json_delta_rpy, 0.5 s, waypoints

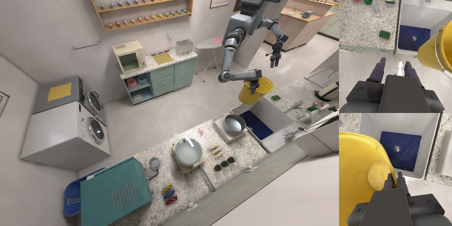R 448 -191 1123, 42 11 -90, 3 -99 -10, 14. L 447 268 1218, 48 -20 -85, -40 -91 -1, 54. Base. Camera 426 -1439 2045, -41 38 -83, 71 70 -3

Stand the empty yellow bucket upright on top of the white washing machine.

{"right": {"position": {"x": -1.1, "y": 0.5, "z": 0.2}, "rotation": {"roll": 1.0, "pitch": 0.4, "yaw": 1.0}, "grip": 0.00}, "left": {"position": {"x": -1.0, "y": 0.1, "z": -0.4}}, "base": {"forward": -113.5, "left": -67.1, "turn_left": -5.1}}
